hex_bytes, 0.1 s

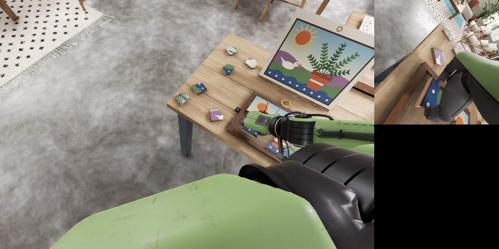R 241 627 286, 19 95 25, -83 2 55, 29, tips 15 16 124, 15 75 125, 7 45 63, -10 43 56. Base. Head -17 64. Camera 680, 0 90 43, 100 0 0

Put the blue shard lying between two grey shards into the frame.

8137CA8278177F17FADC3800800800800800800800800800800800800800800800800800
